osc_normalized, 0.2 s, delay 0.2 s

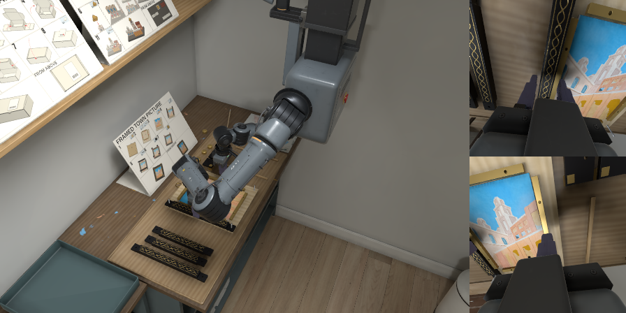R 340 65 82, 0 0 -100, 0 -100 0, 0. L 340 285 52, 0 0 -100, 0 -100 0, 42. Base. Camera -240 1229 1370, 30 -67 -68, -90 -43 2

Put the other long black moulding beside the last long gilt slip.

[0.000, 0.000, 0.000, 0.000, 0.000, 0.000, 1.00, -0.002, -0.002, 0.036, 0.000, 0.000, 0.000, 0.10, 0.000, 0.000, 0.000]
